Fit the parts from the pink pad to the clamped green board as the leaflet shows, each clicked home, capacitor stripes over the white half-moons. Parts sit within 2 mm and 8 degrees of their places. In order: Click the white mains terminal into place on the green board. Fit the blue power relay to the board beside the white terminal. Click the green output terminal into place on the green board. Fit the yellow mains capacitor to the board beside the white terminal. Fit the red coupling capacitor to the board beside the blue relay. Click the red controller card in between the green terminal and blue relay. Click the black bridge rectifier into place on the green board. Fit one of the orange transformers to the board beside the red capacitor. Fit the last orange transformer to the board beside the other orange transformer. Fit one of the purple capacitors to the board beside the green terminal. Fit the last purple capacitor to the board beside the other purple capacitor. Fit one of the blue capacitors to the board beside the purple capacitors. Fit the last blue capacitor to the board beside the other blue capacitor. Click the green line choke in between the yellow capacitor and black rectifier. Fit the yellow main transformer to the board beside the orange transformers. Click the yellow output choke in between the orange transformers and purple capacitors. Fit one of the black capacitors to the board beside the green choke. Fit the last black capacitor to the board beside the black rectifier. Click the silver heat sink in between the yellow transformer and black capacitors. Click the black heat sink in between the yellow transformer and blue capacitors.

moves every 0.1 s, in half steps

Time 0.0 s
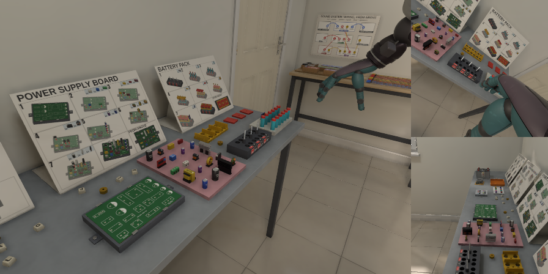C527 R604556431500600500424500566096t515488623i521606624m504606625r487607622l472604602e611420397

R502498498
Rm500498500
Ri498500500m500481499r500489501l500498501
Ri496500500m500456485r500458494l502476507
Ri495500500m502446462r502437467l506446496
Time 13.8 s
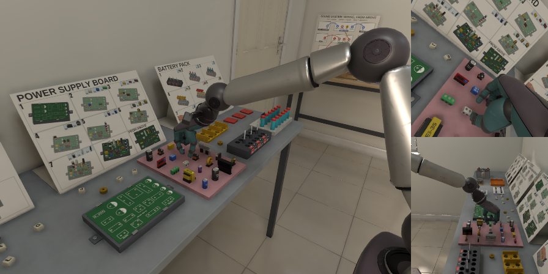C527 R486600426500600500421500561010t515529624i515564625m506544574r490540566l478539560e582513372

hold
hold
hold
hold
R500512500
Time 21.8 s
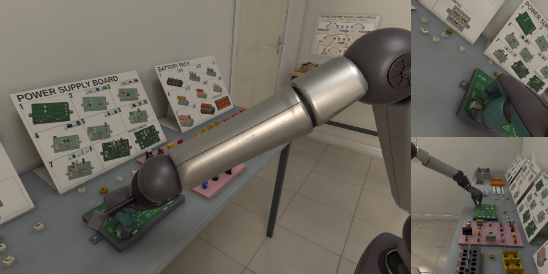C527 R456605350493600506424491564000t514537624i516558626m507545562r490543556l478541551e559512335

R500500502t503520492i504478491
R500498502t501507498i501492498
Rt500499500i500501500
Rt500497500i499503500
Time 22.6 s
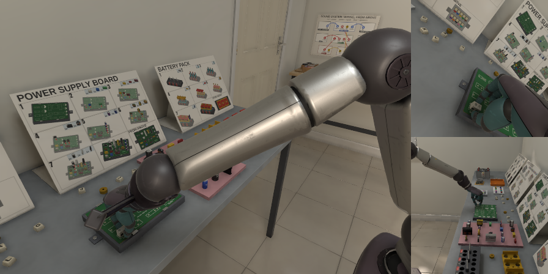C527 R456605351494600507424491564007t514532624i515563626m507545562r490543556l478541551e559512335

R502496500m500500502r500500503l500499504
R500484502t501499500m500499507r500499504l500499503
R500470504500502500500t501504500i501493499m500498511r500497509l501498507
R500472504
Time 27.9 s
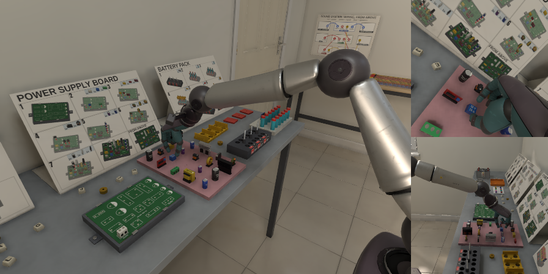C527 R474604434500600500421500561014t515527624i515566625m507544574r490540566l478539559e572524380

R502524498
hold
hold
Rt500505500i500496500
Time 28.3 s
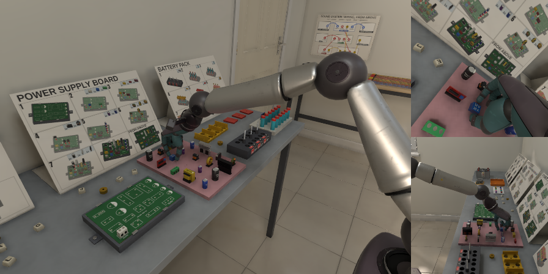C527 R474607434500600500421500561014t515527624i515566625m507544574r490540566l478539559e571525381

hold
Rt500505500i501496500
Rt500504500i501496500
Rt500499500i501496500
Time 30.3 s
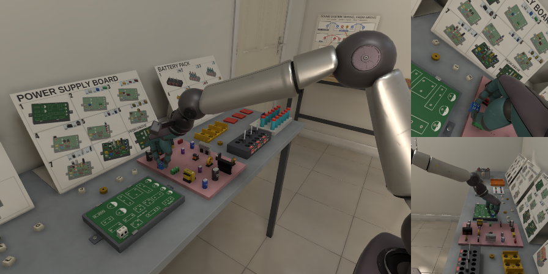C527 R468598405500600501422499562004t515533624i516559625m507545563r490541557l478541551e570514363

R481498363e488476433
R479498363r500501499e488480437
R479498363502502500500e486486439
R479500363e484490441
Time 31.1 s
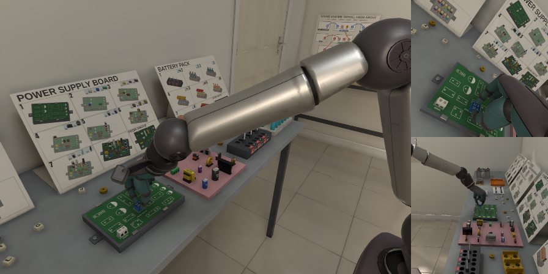C527 R462599364498600501423498564004t515533624i516559625m507545563r490542556l478541551e566509343

R498526464
R501514482500500500500
R502504494
hold
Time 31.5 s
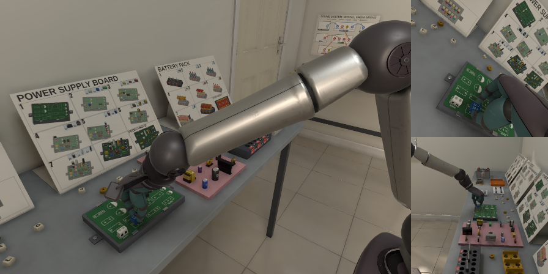C527 R461603359498600502423498564004t515533624i516559625m507545563r490542556l478541551e564510341

hold
hold
hold
R504502500498500504500
R504506498494498506500
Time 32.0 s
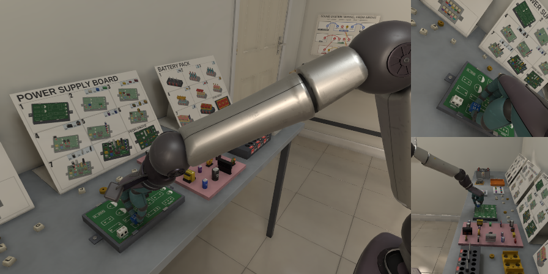C527 R461603359498600502423497564004t515533624i516559625m507545563r490542556l478541551e564510341

Rt503513496r500501500
hold
R502504498498500502500
hold
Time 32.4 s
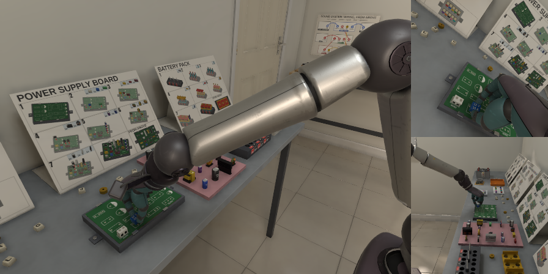C527 R461603359495600499423497564004t515533624i516559625m507545563r490543556l478541551e565510342

hold
hold
R504506502486498503500
R504508506472498508500
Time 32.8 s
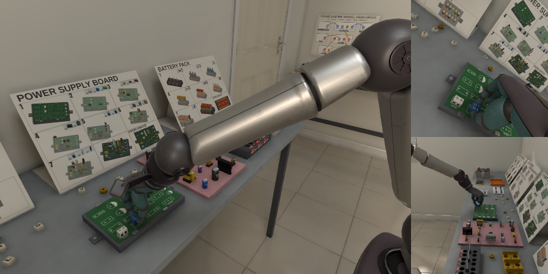C527 R461603359494600496423498564004t515533624i516559625m507545563r490543556l478541551e565510342

R507510510463496510500
R505510510459496511500
R504510506468496508500
R502510502
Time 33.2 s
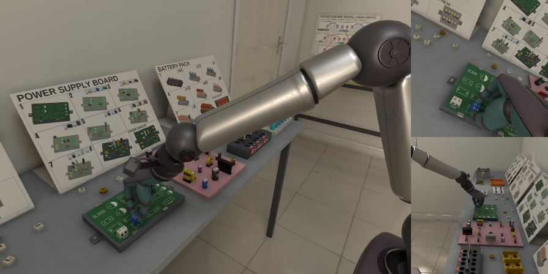C527 R461603360489597477422506562004t515533624i516559624m507545563r490543556l478541551e568510351

R502510500
R502512498
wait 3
R504508496
R504504496
R504502496
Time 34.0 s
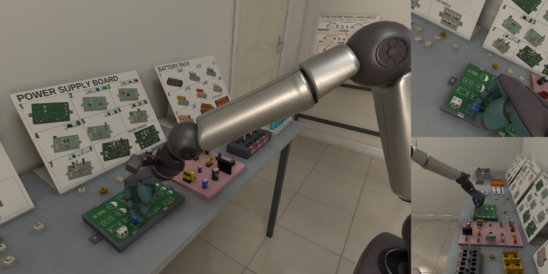C527 R461604360489596475422507562004t515533624i516559624m507545563r490543556l478541551e569511353

hold
hold
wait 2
R504504498498498498500
hold
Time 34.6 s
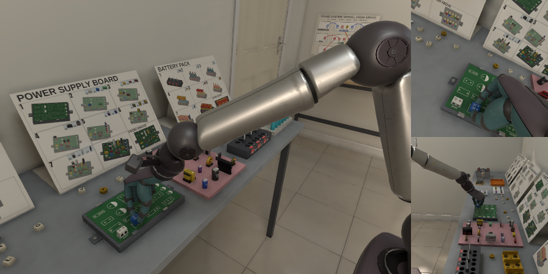C527 R461604359489596475421507561004t515533624i516559625m507545563r490543556l478541551e569510353

R502504498498498498500
R502502500
R502504500
R502506500
hold
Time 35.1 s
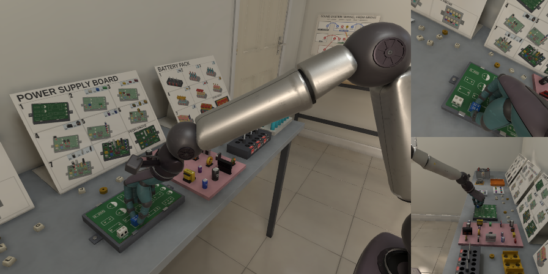C527 R461604359490596474421508561004t516533624i516559625m507545563r490543556l478541551e568511354

hold
R504508500t502517495i502487496
R504510500t503525490i504479491m500500501
R504514498500502500500t503528488i504476489
R504518498
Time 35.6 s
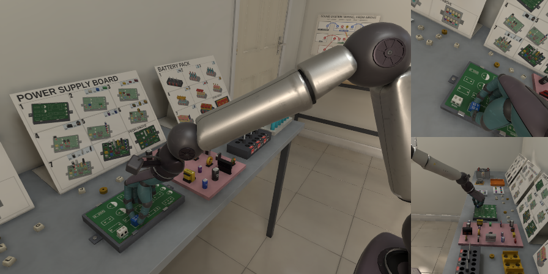C527 R462605360490596474421508561003t517534624i520558625m507545563r490543556l478541551e568511354

R504520496500502500500m500500499
R506524498t503528488
hold
hold
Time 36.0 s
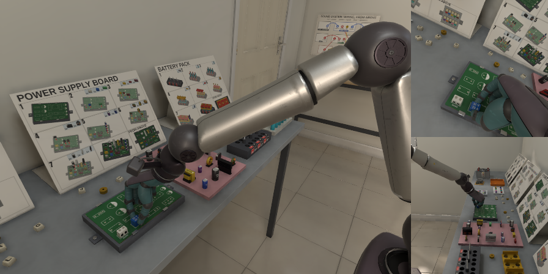C527 R462605360488596474422507562003t516534624i518558624m507545563r490543556l478541551e568511353

hold
R502512498t501521492i501481492
R502502500t500507498i500493498
R504490506t501499500i501501500
R509478517502500496500t501497500i501503500
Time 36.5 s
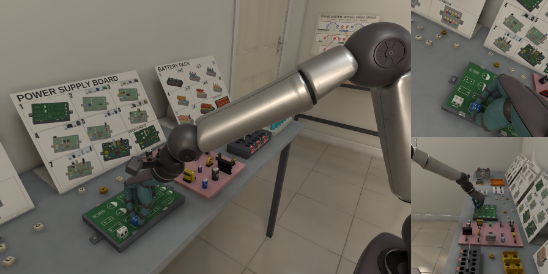C527 R462605359489596474422508562005t515532624i517559625m507545562r490543556l478541551e568511353

R517472547506500496500t501498500i501503500
R525470581512500495500
R533478606516500495500i501500500
R536488620518498495500t500499500i499501500m500499504r500498503l500500502e522502537
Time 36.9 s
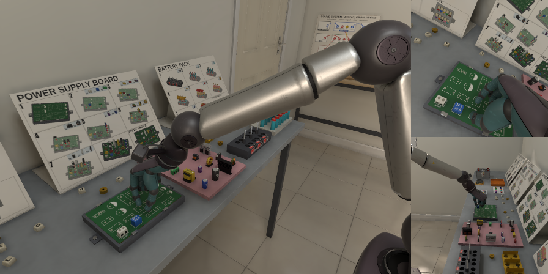C527 R465601370492597479422507562008t516530624i518562625m507545562r490543556l478541551e571510356

R538492624518498493500t499499500i498502501m500498507r500497504l500499503
R540496628518498493500m499498507r500498506l501498506
R540498628518498493500i498502500m499500506r500499505
R540498628518500495500i499501500m500500505r500500504l500500503
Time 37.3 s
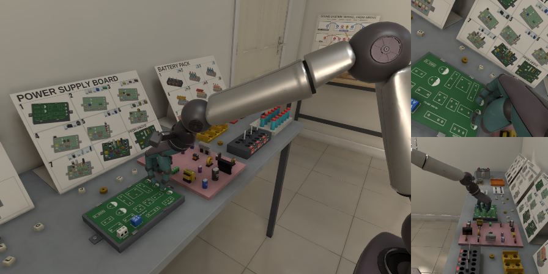C527 R470600390496599488421504562009t515529624i516564625m506543570r490540563l479539557e574511362

R540500624518500495500m500500502l500500502
R537502618518500495500m500500502r500500502l500500502
R530506598514498495500
R523508573510498495500
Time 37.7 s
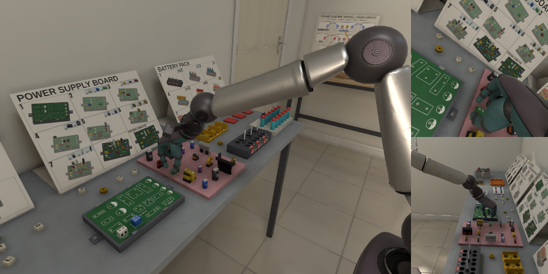C527 R476601409499600497421501562010t515529624i515565626m506543574r490540565l478540559e576513367

R515508543
hold
R504500508502500500500
hold
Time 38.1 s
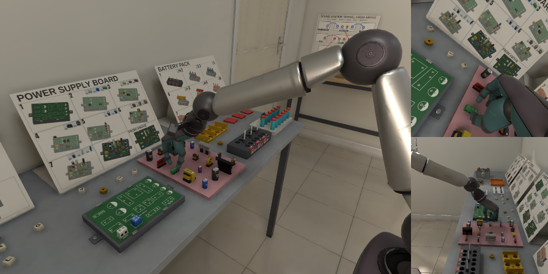C527 R477602414500600499421501561010t515529624i515565625m506543574r490540566l478540559e576514369

hold
hold
R502510500
R502522500
R502532500
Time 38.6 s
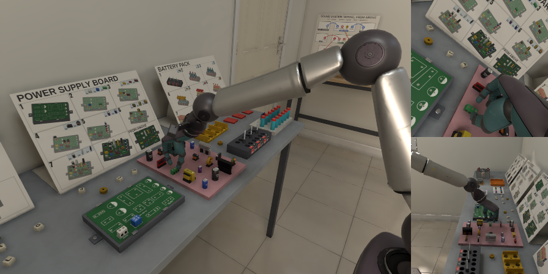C527 R477603415500600500421500561010t515529624i515565625m506543574r490540566l478540559e576514369

R502532500502498500500
R502522500
R502512500
R502504500500500500500
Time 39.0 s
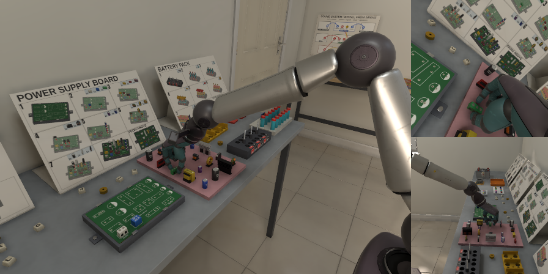C527 R477608415500600501420500560010t515529624i515565625m506543574r490540566l478540559e574515369

Rt500504500i500495500
hold
Rt500504500i500494500
Rt500504500i500499499
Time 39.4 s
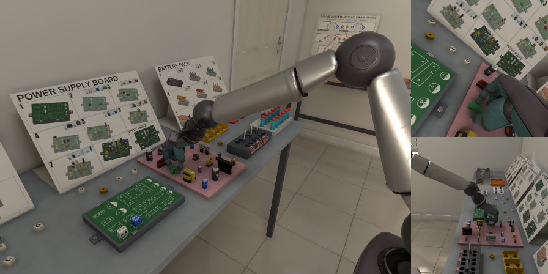C527 R477608415500600500420500561005t515533624i515562626m506543574r490540566l478540559e574515369

Rt500499500i500497499
Rt500503499i501494498m500500499
Rt501507498i502490498m500500497r500501498l501500498
Rt501508497i502491497r500500497
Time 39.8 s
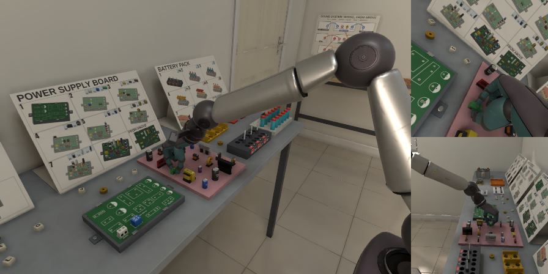C527 R478608415501600500420500561002t515534624i516557625m506543573r490540565l479540559e574515369

R502496500t501510497i501491497m500500497r500500497l501500497
R502482496t501511497i501490497m500500497r500500497
R501464486i501490497m500500497r500500497l500500498
R501458454500502502500t501511497m500500497r500500497l500500498e514478469
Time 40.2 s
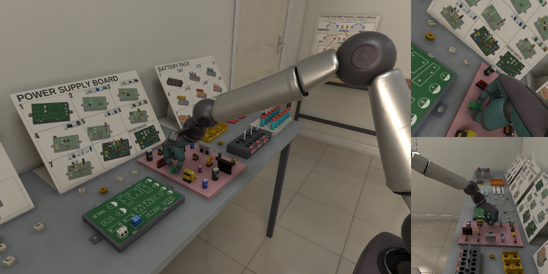C527 R477606414500600500421500561000t515535624i516557625m506543569r490540561l479540556e575515369

R501464418502504502500e511468447
R499476386i502489496m500500497r500501497l500501498
R500486370502504502500
R500494366502504502500m500500497l500501498
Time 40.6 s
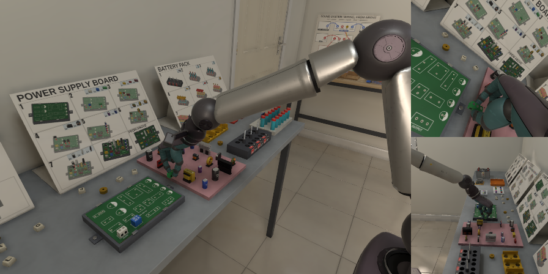C527 R477601399499600501422499562001t515535624i516557625m507544566r490541558l479541553e576509359

R502500370502504502500r499501498l500501498
R501508394
R503514424500504500500m500501499r500501499
R503514456
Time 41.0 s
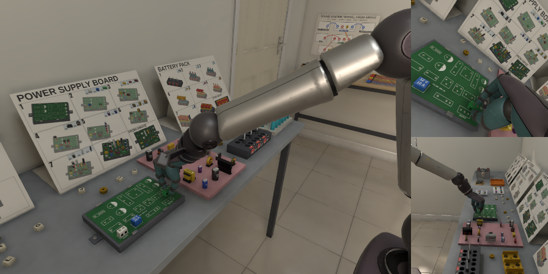C527 R477602381499600502423497564001t515535624i516557625m507544564r490542556l478542551e576506348

hold
hold
hold
R502498500
hold
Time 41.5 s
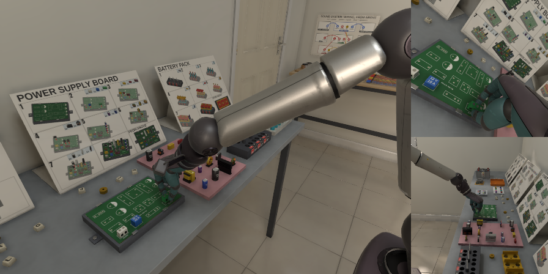C527 R477604379499600502424498564001t515535624i516557625m507545563r490542556l478542551e575506347

R502498500500500502500
R504500500502498506500
R506502498505498512500
R506502498
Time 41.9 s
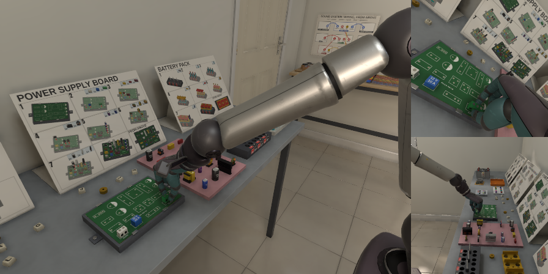C527 R477604379496600504423494564001t515535624i516557625m507545563r490542556l478542551e575505346

hold
hold
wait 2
R504498500
R504498500500500502500
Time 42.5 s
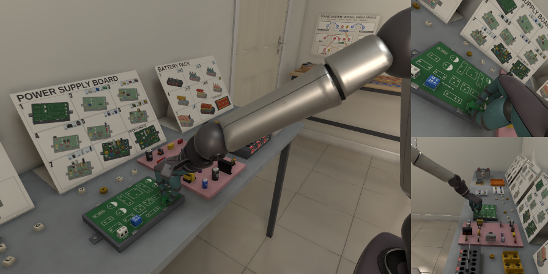C527 R477604378494600504423493564001t515535624i516557625m507545563r490542556l478542551e576505345

R504498502
R502500502
R502502502
R502504502
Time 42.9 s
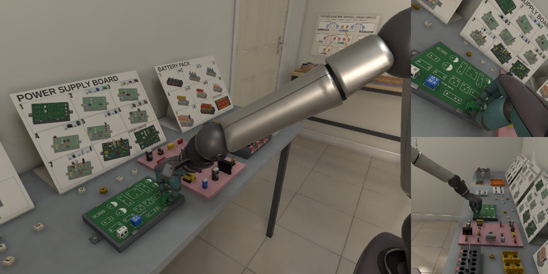C527 R477604379493600504423492564001t515535624i516557625m507545563r490542556l478542551e576505345

hold
hold
Rt502511496r499501500
hold
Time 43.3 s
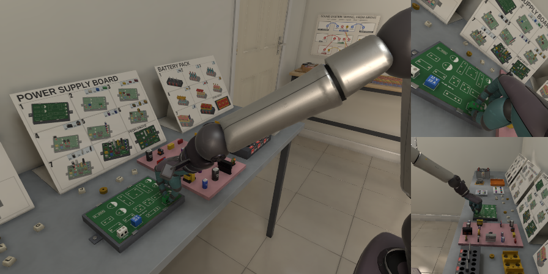C527 R477604379493600504423492564001t515535624i516557625m507545563r490542556l478542551e575505345

hold
R504498500
R504494498
R504492498
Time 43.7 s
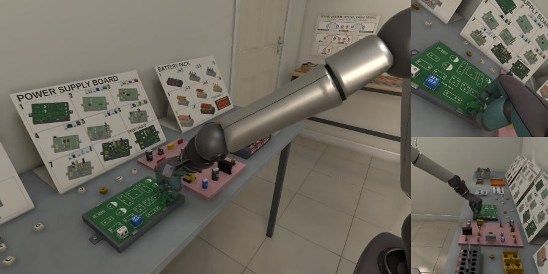C527 R477604378493600504423492564001t515535624i516557625m507545563r490543556l478542551e576505345

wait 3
R502498500
hold
hold
R502500502502498502500
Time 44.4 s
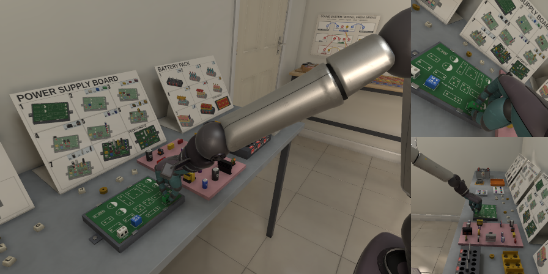C527 R477604378493600504423492564001t516535624i516557625m507545563r490543556l478542551e576505344

R502502502
R502504502502496502500
R502504504
R502504502
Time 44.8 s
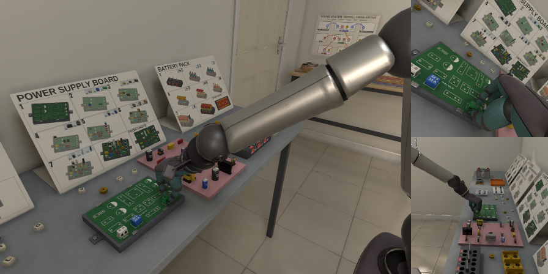C527 R477604379492600505422491562001t516535624i516557625m507545563r490543556l478542551e576505344

R502504502
hold
hold
hold
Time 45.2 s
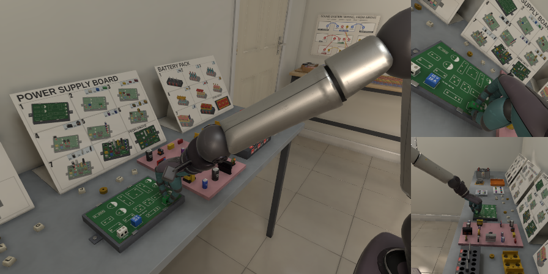C527 R477605379492600505422491562001t516535624i516557625m507545563r490543556l478542551e575505344

R502502500t502514496i502486495
R502504500t503522492i504478490
R504508500t504525490i505475488
R504512500t504526489i505475487
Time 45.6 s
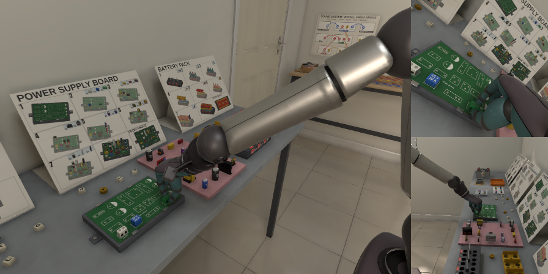C527 R477605379492600505422490562000t516535624i516556625m507545563r490543556l478542551e575505344

R504516500
R504518500
R504520500i505474487
hold
Rt503525489
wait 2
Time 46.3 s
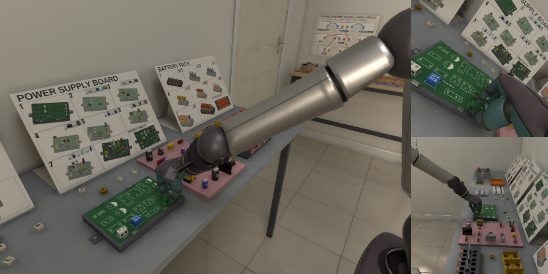C527 R478605379491599505422490562000t515537623i516557625m507545563r490543556l478542551e575505344

hold
R504522502
hold
hold
R502522502
hold
hold
R502524502
R502526502
hold
hold
R502526504
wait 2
R502512502
R500500502t502519493i504480491
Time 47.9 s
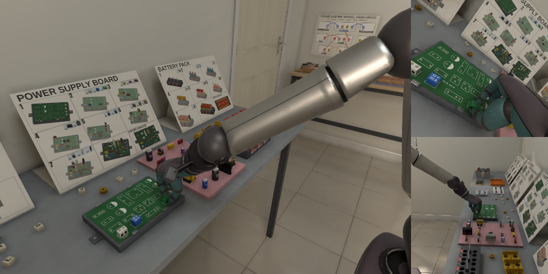C527 R478605379491600505422490562000t515537623i516557625m507545563r490543556l478542551e575505344

R500498502t500506498i501493498
Rt500499500i500501500
R502498500t500497500i500503500
hold
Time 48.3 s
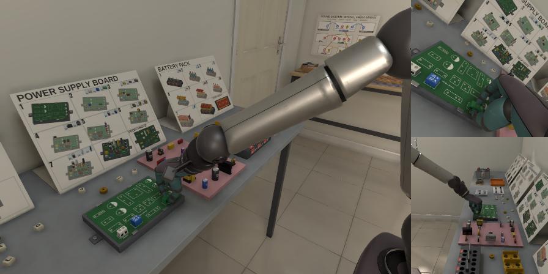C527 R477605379492600505422491562003t515534623i516559625m507545563r490543556l478542551e575505344

hold
R502496500i500501500
R502482502
R502470502t500501501i500497500m500499511r501497510l501497509
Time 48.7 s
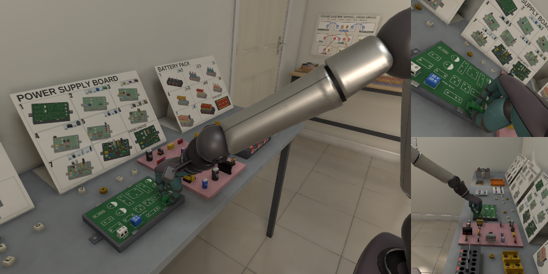C527 R477605379492600505422491562005t515533623i516560625m507545563r490543556l478542551e575505344

R502470502
Rt500503501i500496500
Rt500504500i500496500
Rt500504500i500496500
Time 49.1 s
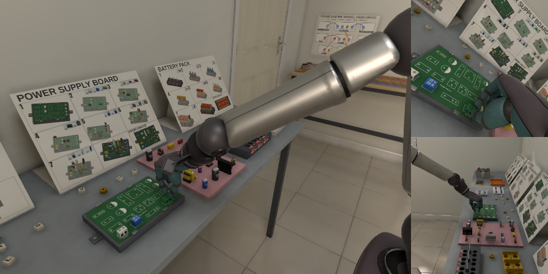C527 R477601379492600505422491562000t515536624i516556625m507544574r491540566l479538560e577504344

Rt500504500i501496500
Rt500504500i501496500
Rt500504500
Rt500502500
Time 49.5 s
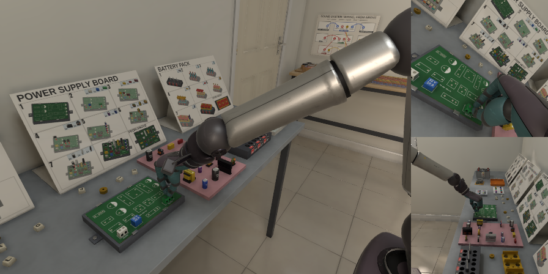C527 R477601379492600505422491562000t515540625i517552626m507544574r491540566l479539560e577504344

R502504502t501508497i501491497m500500499r499501499l500501499
R504510500t502518493i503482492m500500497r500500497l500500498
R504514500t502520492i503480491r500500497l501500497
R504514500t501511496i502490496m500500497r500500497l501501497
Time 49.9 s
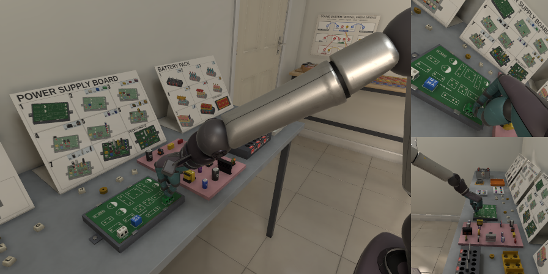C527 R477602379492600505422490562000t515541624i517550625m507544572r490540564l479539558e577504344

R504516502t501503499i501497499m500500497r500500497l501501497
R504518502t502512495i502487495m500500497r500500497
R504518502t503522490i504477488m500500497r500500497l500500498
Rt504526487i505472485m500500497l500500498
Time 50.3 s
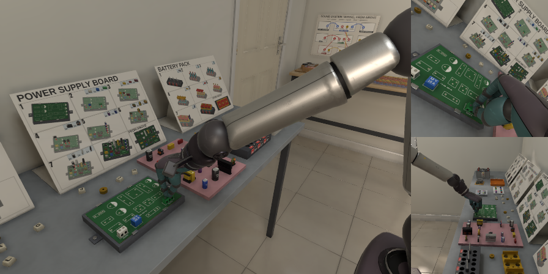C527 R478602379492600505422490562000t515542623i518551625m507544568r490540560l479540555e577504344

Rt504526488i504472485m500500497r500501498l500500498
Ri505472485m500500497r500501498l500501498
hold
Rm500501498r499501498l500501499
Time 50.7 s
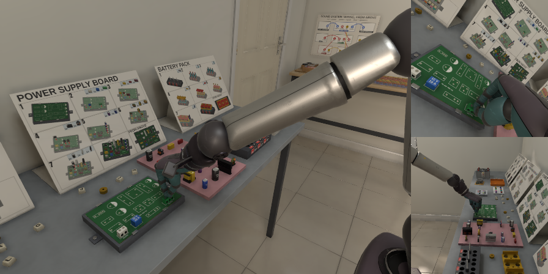C527 R477602378491599505422490562000t513543623i517551625m507544563r490541557l479541552e577504344

Rl500501499
R504506506r500501499
R504494506t505525488
R503482514t504516493i503481491m500500502r500500501l500500501
R502470528t502500499i499501499m500499507r500499504l501498503
